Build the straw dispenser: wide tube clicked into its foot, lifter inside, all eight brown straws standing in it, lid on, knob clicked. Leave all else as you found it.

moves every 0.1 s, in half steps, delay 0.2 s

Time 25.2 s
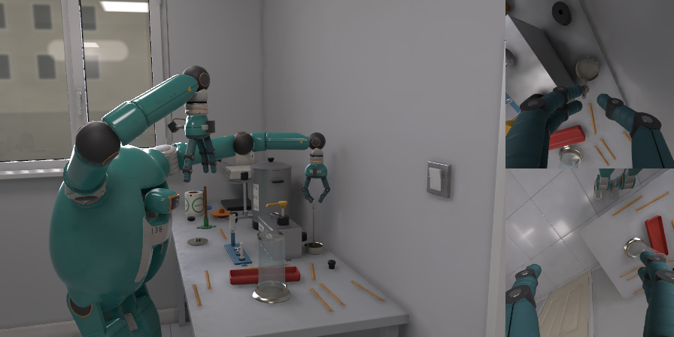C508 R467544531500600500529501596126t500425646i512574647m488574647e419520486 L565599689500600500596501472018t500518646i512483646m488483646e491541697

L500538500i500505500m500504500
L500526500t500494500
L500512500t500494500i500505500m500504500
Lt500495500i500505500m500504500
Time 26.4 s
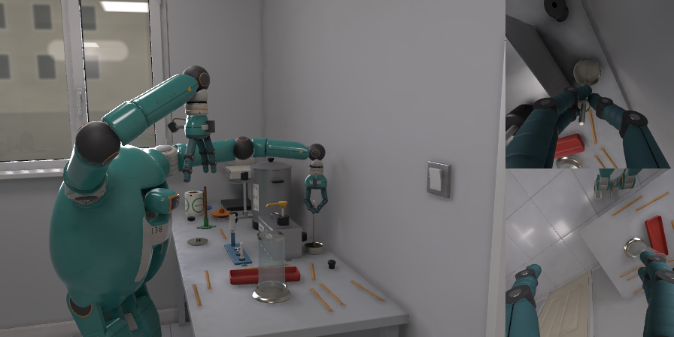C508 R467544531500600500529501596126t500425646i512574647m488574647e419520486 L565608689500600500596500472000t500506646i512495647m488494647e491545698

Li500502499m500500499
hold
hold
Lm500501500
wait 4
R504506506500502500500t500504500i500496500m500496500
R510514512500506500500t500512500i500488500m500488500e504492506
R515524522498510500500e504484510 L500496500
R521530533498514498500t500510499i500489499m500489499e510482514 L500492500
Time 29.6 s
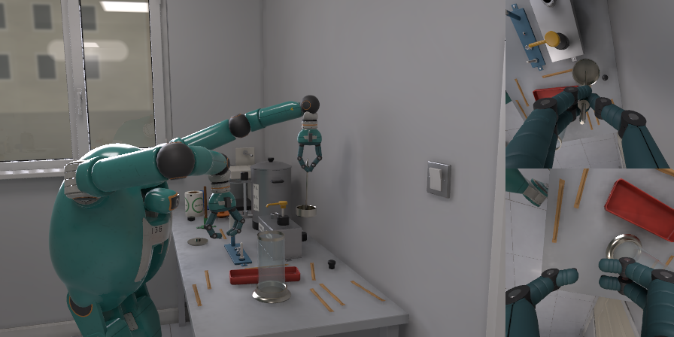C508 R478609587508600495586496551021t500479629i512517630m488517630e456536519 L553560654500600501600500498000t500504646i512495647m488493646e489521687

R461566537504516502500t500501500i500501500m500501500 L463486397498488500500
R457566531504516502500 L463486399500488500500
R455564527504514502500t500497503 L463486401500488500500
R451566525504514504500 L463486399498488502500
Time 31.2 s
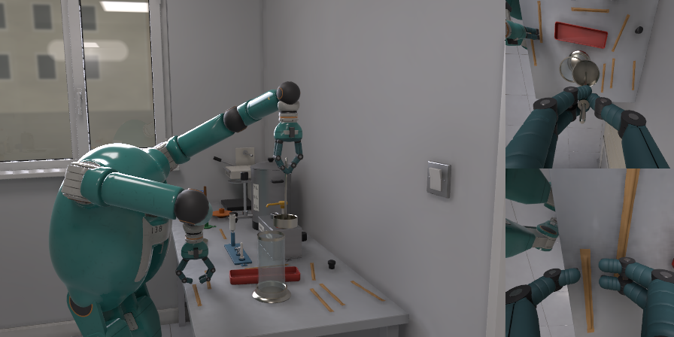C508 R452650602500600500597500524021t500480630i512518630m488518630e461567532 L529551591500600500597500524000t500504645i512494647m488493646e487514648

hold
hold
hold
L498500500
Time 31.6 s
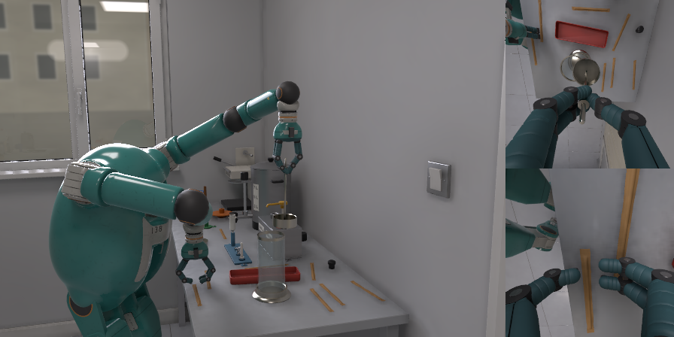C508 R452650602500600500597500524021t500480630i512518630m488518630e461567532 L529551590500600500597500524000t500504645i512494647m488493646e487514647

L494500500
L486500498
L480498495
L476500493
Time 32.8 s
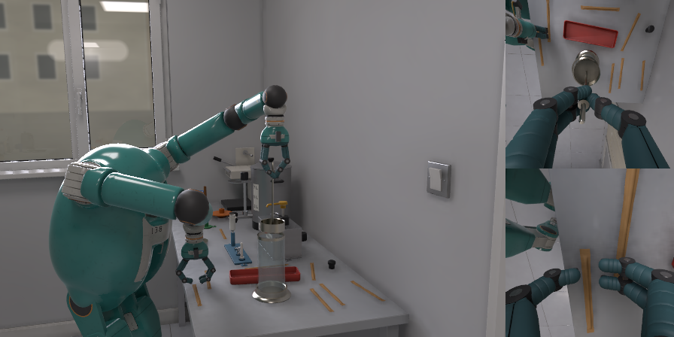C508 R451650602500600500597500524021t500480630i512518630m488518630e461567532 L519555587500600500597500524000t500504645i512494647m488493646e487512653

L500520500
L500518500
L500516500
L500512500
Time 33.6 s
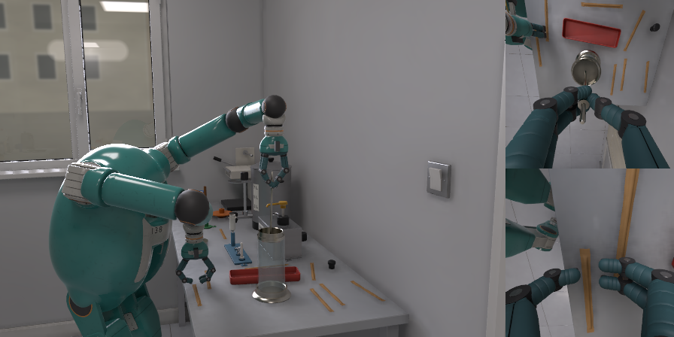C508 R452650602500600500597500524021t500480630i512518630m488518630e461567532 L518561587500600500597500524000t500504645i512494647m488493646e489515654

hold
hold
hold
L500512500
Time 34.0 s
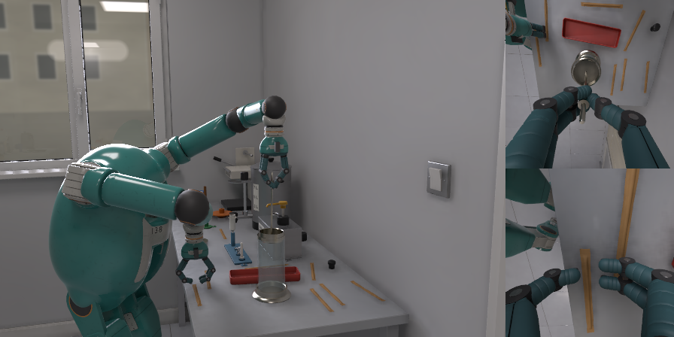C508 R452650602500600500597500524021t500480630i512518630m488518630e461567532 L518561587500600500597500524000t500504645i512494647m488493646e489515654

L500528500
L498550500
L498566500
L498578500
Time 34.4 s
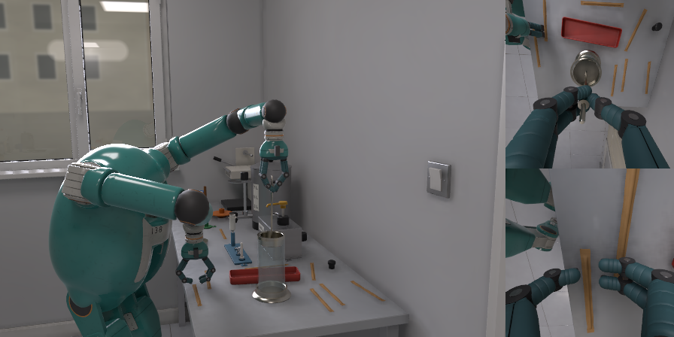C508 R452650602500600500597500524021t500480630i512518630m488518630e461567532 L518566587500600500597500524000t500504645i512495647m488493646e489516655

L498582502
L496582500
L498582500
L498578500
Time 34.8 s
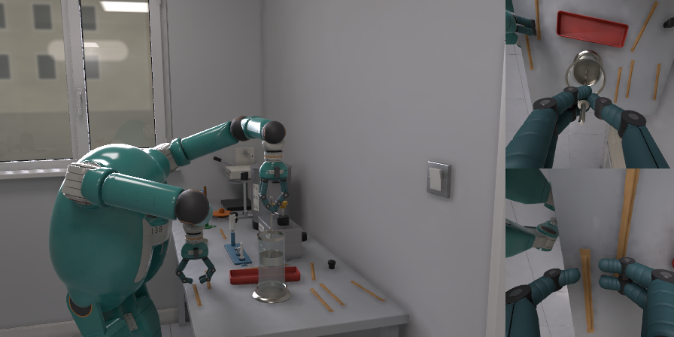C508 R452650602500600500597500524021t500480630i512518630m488518630e461567532 L518583587500600500597500524000t500504645i512494647m488493646e493523657

L498570500
L498554500
L498540500t500498499
L498526500t500502500i500499500m500498500
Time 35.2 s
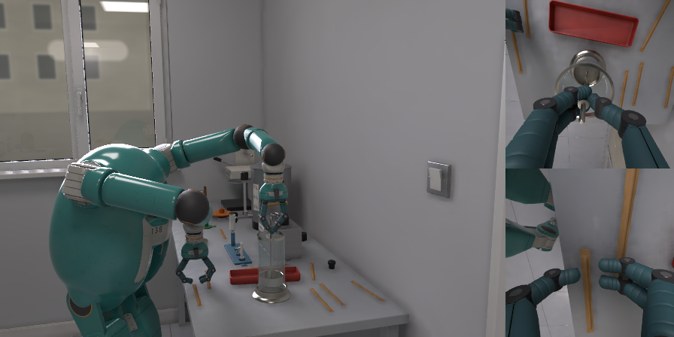C508 R452650602500600500597500524021t500480630i512518630m488518630e461567532 L517600587500600500597500524000t500504645i512494647m488493646e495532657

L500512500t500509500i500493500m500493500
L500504500t500513500i500489500m500490500
L500500500t500512500i500489500m500491500
L500492500i500491500m500493500
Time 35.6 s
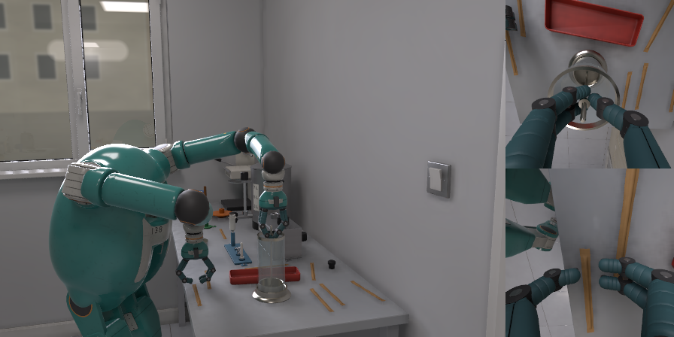C508 R452650602500600500597500524021t500480630i512518630m488518630e461567532 L517604587500600500597500524005t500511646i512490647m488488646e496534657

L500480500i500496500m500497500
L500466500i500499500m500499500
L500454500m500501500
L500448500
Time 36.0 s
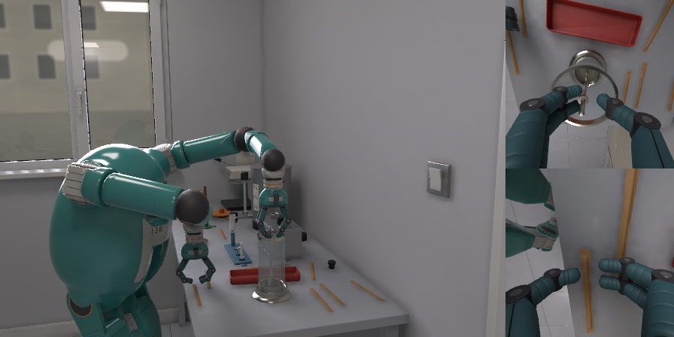C508 R452650602500600500597500524021t500480630i512518630m488518630e461567532 L517601587500600500597500524019t500518646i512482647m488482646e496533658

L500450500
L502462500
L502476500
L500488500
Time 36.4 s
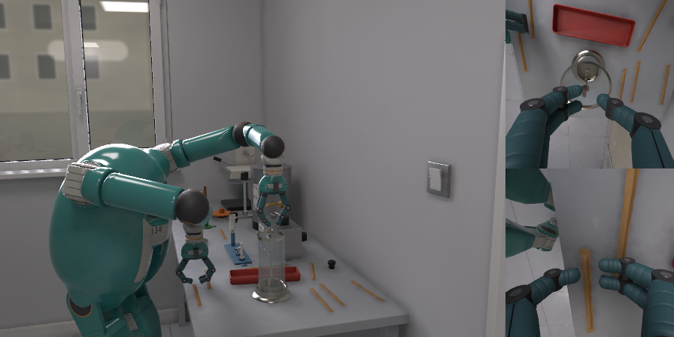C508 R452650602500600500597500524021t500480630i512518630m488518630e461567532 L517590587500600500597500524018t500518646i512482647m488483646e494528658

hold
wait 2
R498502500
R496504500e500496504
R494508502
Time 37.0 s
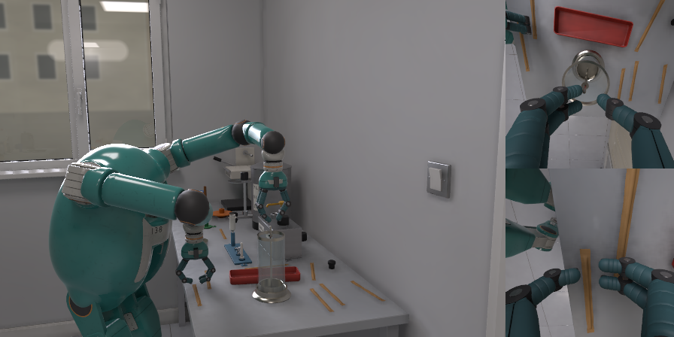C508 R452650602500600500597500524021t500480630i512518630m488518630e461567532 L517588587500600500597500524018t500518646i512482647m488483646e494527658

R494508502
R492510502
R494508500
R498510500
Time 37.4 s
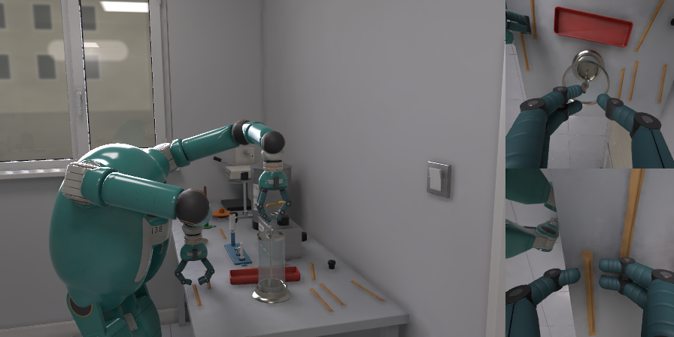C508 R450651602500600500597500524021t500480630i512518630m488518630e461568533 L517588587500600500597500524018t500518646i512482647m488483646e494527658

R500510500
R500510500
R500510500
R500510502
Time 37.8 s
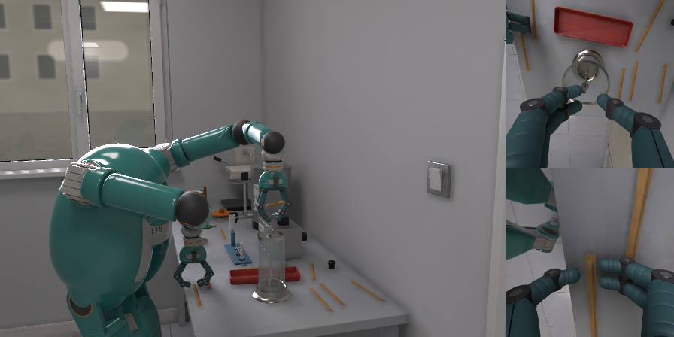C508 R450653602500600500597500524021t500480630i512518630m488518630e461569533 L517588587500600500597500524018t500518646i512482647m488483646e494527658

R500510502
R500500500t500506500i500495500m500495500
Rt500505501
Rt500505500
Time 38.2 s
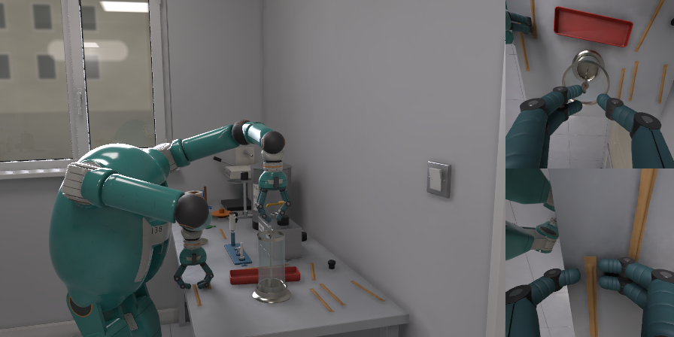C508 R450655602500600500597500524020t500481629i512518630m488518630e461570533 L517588587500600500597500524018t500518646i512482647m488483646e494527658

Rt500503500i500495500m500495500
Rt500503500i500495500m500495500
Ri500495500m500495500
Rt500498500i500500501m500500501
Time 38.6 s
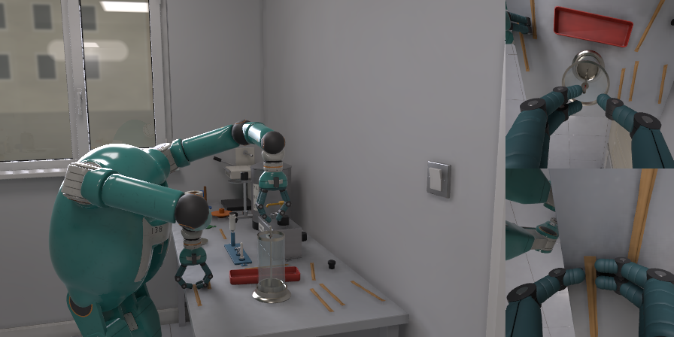C508 R450655602500600500597500524009t500486629i512513630m488513630e461570533 L517588587500600500597500524018t500518646i512482647m488483646e494527658

Rt500500499i500499499m500499499
Rt500502498i500498498m500499498
hold
Rt500503499i500498499m500498499
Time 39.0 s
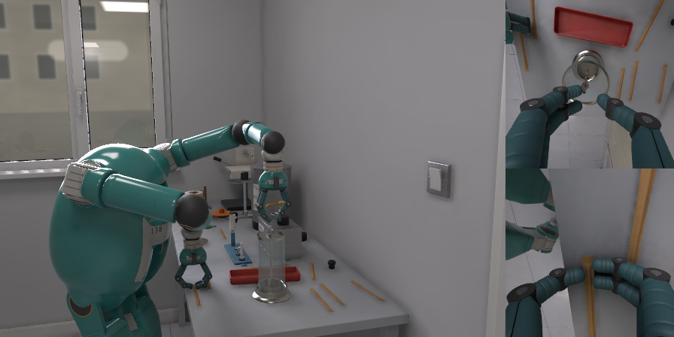C508 R450655602500600500597500524008t500486629i512511631m488511631e461570533 L517588587500600500597500524018t500518646i512482647m488483646e494527658

hold
Ri500498500m500498500
hold
Rt500503499
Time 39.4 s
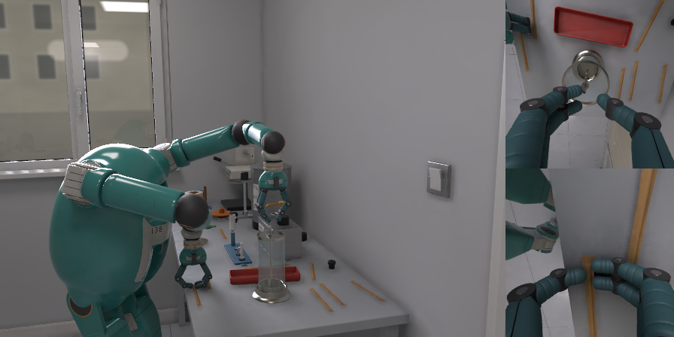C508 R450655602500600500597500524006t500487628i512510630m488510630e461570533 L517588587500600500597500524018t500518646i512482647m488483646e494527658

R500500500t500502499 L500498500
R500492500 L500488500
R502482498 L500476500
R508462496506502500500t500504499i500497499m500496499 L500458506
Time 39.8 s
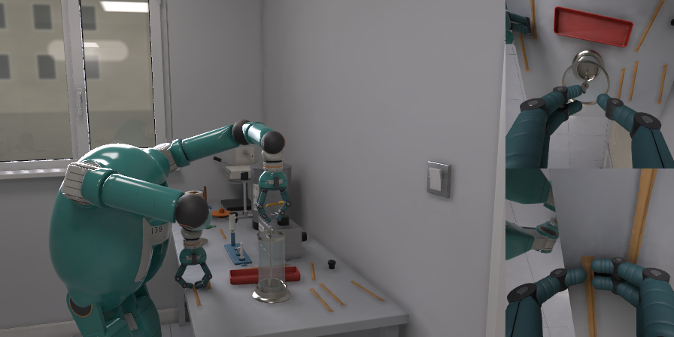C508 R450654602500600500597500524005t500487629i512510630m488510630e461570533 L517588587500600500597500524018t500518646i512482647m488483646e494526658

R514444494514504500500 L498446516
R522426491522506499500t500505497i500496498m500496498 L495444538
R530416487528506499500 L490454560
R536412485534508499500e465456411 L487468582
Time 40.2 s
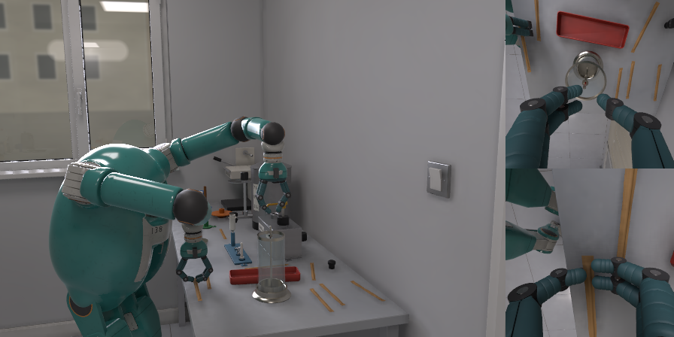C508 R452645601500600507598498522005t500487630i512510631m488510631e459563524 L517578590500600500597500524018t500518646i512482647m488483646e492521662

R540410485536510499500e455460411 L485480598
R540410485538510501500e449468414 L483486604
R541408483538508501500 L483486606
R541410483538508499500 L485490606
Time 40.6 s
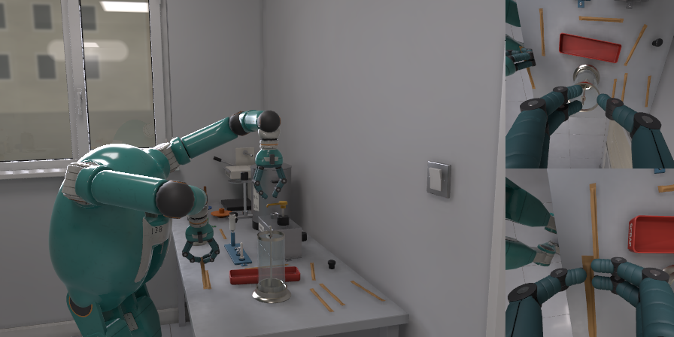C508 R460625599503595532599492514005t500487629i512510630m488510630e450555505 L514572608500600500597500524018t500518646i512482647m488483646e489518681

R540410485538510499500 L485488604
R541412483538510499500 L485490596
R541412483538510499500 L488492580
R538412485536510499500 L492494556
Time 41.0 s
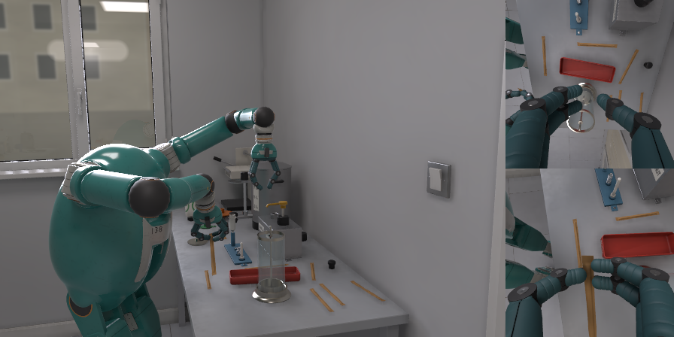C508 R469605596506582557599490505005t500487629i512510630m488510630e438552492 L511569631500600500597500524018t500518646i512482647m488483646e481519702

R540410485538510499500 L495496536
R540412485538508499500 L498498516
R541412483538508499500e475516483
R540416485538510499500e480518487
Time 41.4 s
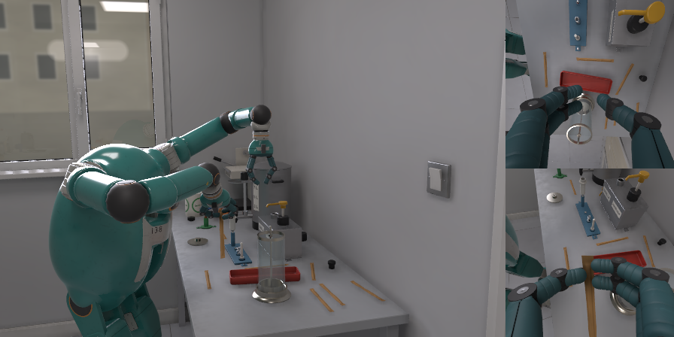C508 R478585593512563577599489494005t500487629i512510630m488510630e430555485 L509568642500600500597500524018t500518646i512482647m488483646e477519709

R544418485538510499500e488526494
R553436484538508501500e498542502
R563452480538510499500e504552508
R577474474538510499500e511568518
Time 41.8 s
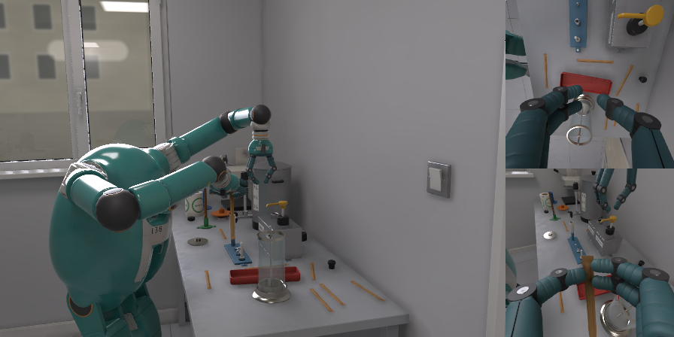C508 R487567590518540590598491485005t500487629i512510630m488510630e428560484 L509568642500600500597500524018t500518646i512482647m488483646e477519708

R585492473538510499500e519578529
R583500475534508499500
R573504478530508499500
R552500486522506499500
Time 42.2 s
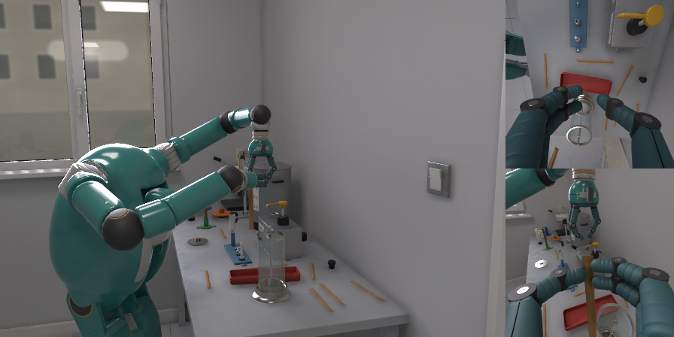C508 R504561585524514596597497476005t500487629i512510630m488510630e431575490 L509568642500600500597500524018t500518646i512482647m488483646e477520708

R532504491512504500500
R514502496506502500500
R504500498502502500500
hold
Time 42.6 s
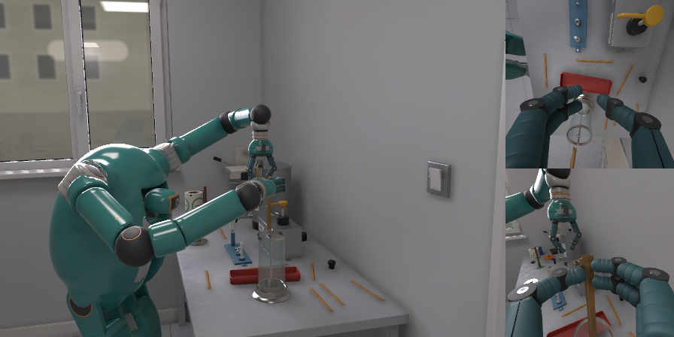C508 R514561582527501596596500473005t500487629i512510630m488510630e434581494 L509568642500600500597500524018t500518646i512482647m488483646e477519708

hold
R498506500
R496512500
R494524500
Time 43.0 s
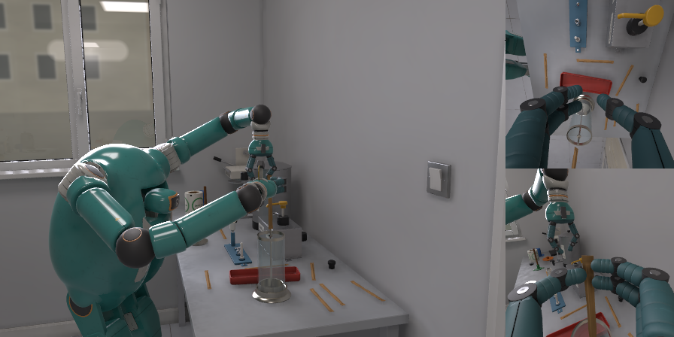C508 R514561582528500596596500472005t500487629i512510630m488510630e434582494 L509568642500600500597500524018t500518646i512482647m488483646e477519708

R492538500
R494558500
R498572500e486536508
R500582500e486538512
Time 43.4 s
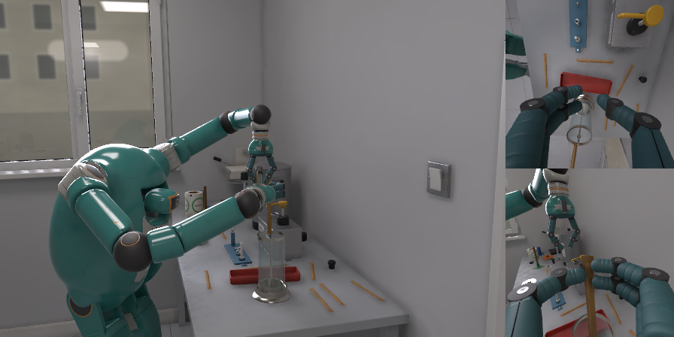C508 R513568582528500596596500472005t500487629i512510630m488510630e431588495 L509568642500600500597500524018t500518646i512482647m488483646e477519708

R500584500
R500582500
R502578500t500504497i500497499m500497499
R502560500t500501499i500499500m500499500
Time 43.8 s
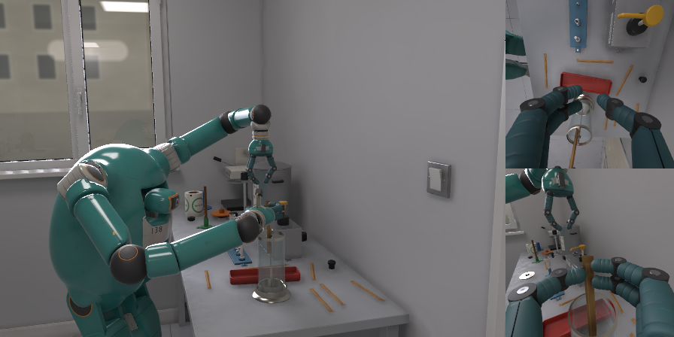C508 R513583582528500596596500472005t500487629i512510630m488510630e429594497 L509568642500600500597500524018t500518646i512482647m488483646e477519708

R500538500t500499500i500501500m500501500
R500518500t500497500i500502500m500502500
R500506500t500496500i500504500m500504500
Rt500493500i500508500m500508500
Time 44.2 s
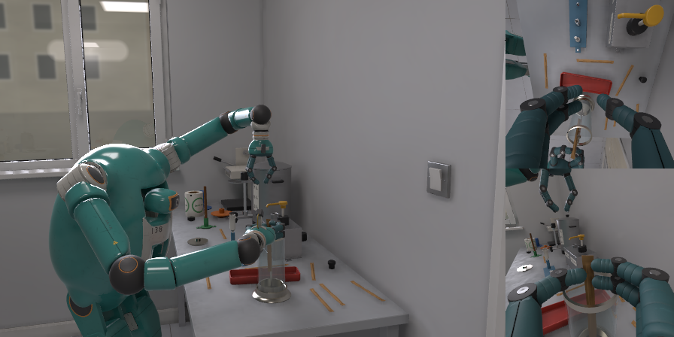C508 R513597582528500596596500472006t500487629i512510631m488510631e426602501 L509568642500600500597500524018t500518646i512482647m488483646e477519708

Rt500495500
hold
R498498496
R496494490
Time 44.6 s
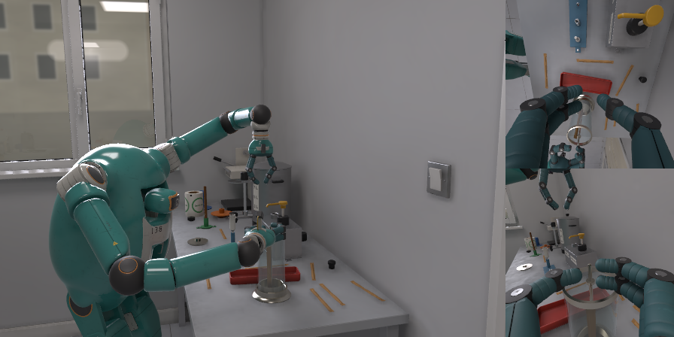C508 R513597582528500596596500472019t500481629i512517631m488517631e426601501 L509568642500600500597500524018t500518646i512482647m488483646e477519708

R495488480
R489482470
R483480469496500500500e485476470
R475480479490498500500
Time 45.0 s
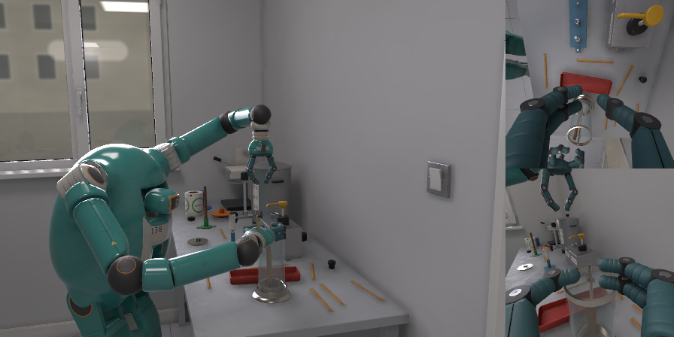C508 R512595579528500596596500472021t500480629i512518631m488518631e425600499 L509568642500600500597500524018t500518646i512482647m488483646e477519708

R466482501482496501500
R457490529474494503500
R452492549470492501500
R448494560466492501500
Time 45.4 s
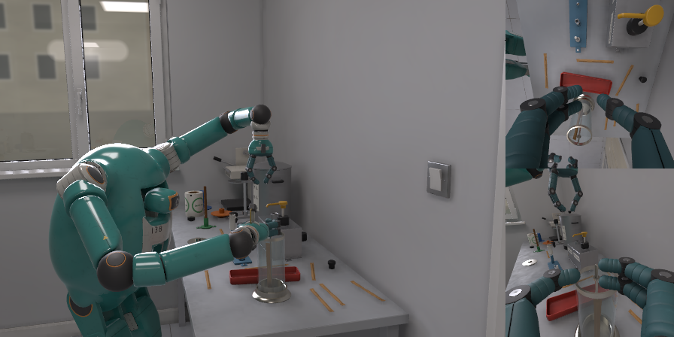C508 R506592576526510596597498474021t500480629i512518631m488518631e422592491 L509568642500600500597500524018t500518646i512482647m488483646e477519708

R448498562464492503500
R448502562464492503500
R450512561464490503500
R454522557464490503500
